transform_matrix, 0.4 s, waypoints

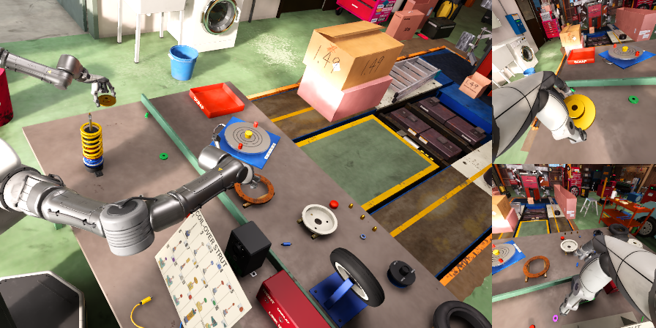R 527 -631 1238, 40 29 -87, 52 -85 -4, 104, tips 9 -10 133, 25 112 135, 7 113 135, -11 113 131. L 755 151 1038, 0 -39 -92, -100 1 0, 53, tips 11 -4 134, 17 -97 136, 7 -48 68, -11 -47 60. Base. Camera -357 -916 2171, 70 21 -68, 46 -86 21
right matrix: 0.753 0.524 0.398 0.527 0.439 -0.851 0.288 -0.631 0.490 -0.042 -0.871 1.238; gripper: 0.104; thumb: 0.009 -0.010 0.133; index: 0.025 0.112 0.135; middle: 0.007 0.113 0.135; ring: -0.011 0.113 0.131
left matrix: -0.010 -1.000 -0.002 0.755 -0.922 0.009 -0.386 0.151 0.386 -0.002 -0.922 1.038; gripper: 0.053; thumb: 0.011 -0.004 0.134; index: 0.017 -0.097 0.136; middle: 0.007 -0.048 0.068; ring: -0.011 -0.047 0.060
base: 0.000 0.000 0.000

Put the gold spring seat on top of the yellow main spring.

right matrix: 0.753 0.524 0.399 0.527 0.439 -0.851 0.288 -0.631 0.490 -0.042 -0.871 1.238
left matrix: -0.320 -0.937 -0.143 0.646 -0.864 0.350 -0.363 0.107 0.390 0.008 -0.921 1.138; gripper: 0.038; thumb: 0.013 -0.037 0.131; index: 0.019 -0.066 0.133
